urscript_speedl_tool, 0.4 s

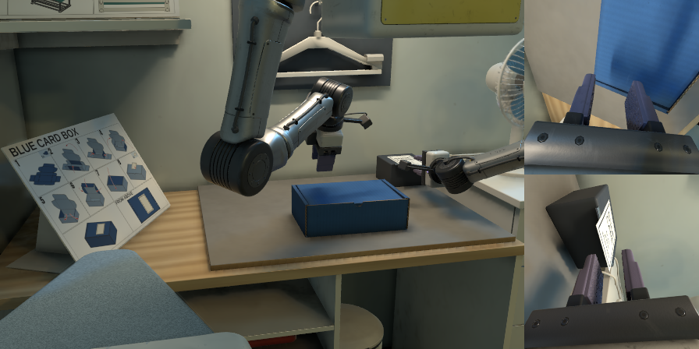R 448 376 1345, -17 10 98, -2 -99 10, 27. L 140 306 1144, -5 93 37, 14 38 -92, 39. Base. Camera 479, 0 28 96, 100 2 0

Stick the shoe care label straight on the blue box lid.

speedl(in_tool([0.005, -0.022, 0.083, -0.19, 0.01, 0.00]), a=5) # right
rq_move(183) # right
speedl(in_tool([-0.001, 0.000, 0.000, 0.00, 0.00, 0.00]), a=5) # left
rq_move(221) # left
set_base([0.000, 0.000, 0.000])
